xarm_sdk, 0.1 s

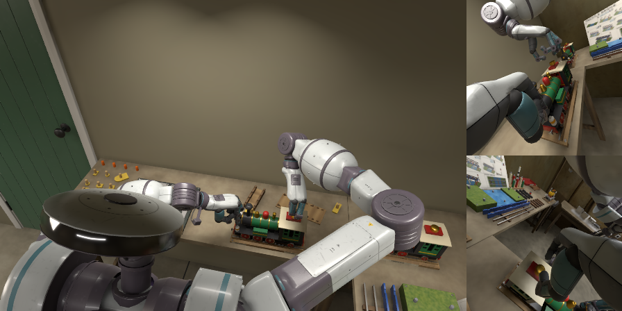R 603 -350 193, 0 0 -100, -99 -17 0, 17, tips 24 32 133, 26 85 135, 9 54 93. L 572 -136 115, 10 -32 -94, -55 77 -32, 0, tips 30 -55 100, 26 -60 154, 8 -54 93. Base. Camera -212 -284 1115, 75 15 -64, 21 -98 1
right.set_servo_cartesian([603.3, -349.8, 193.1, 179.9, 0.0, -80.4])
right.set_gripper_position(121)
right.move_thumb(24.3, 32.0, 132.9)
right.move_index(25.6, 84.7, 134.8)
right.move_middle(8.7, 54.0, 93.3)
left.set_servo_cartesian([571.6, -135.9, 114.9, -161.0, -5.6, -146.3])
left.set_gripper_position(0)
left.move_thumb(29.7, -54.7, 99.7)
left.move_index(25.7, -60.2, 153.8)
left.move_middle(8.3, -54.3, 92.9)
base.move(0.0, 0.0, 0.0)

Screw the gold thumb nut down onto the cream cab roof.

right.set_servo_cartesian([602.8, -349.7, 178.8, 180.3, -0.2, -79.9])
right.set_gripper_position(123)
right.move_thumb(24.2, 31.9, 132.9)
right.move_index(25.5, 84.9, 134.9)
right.move_middle(8.7, 54.0, 93.4)
left.set_servo_cartesian([571.6, -136.0, 115.0, -161.0, -5.6, -146.3])
left.move_thumb(29.7, -55.3, 99.3)
left.move_index(25.7, -59.6, 153.9)
left.move_middle(8.3, -54.2, 92.8)
base.move(0.0, -0.1, 0.0)
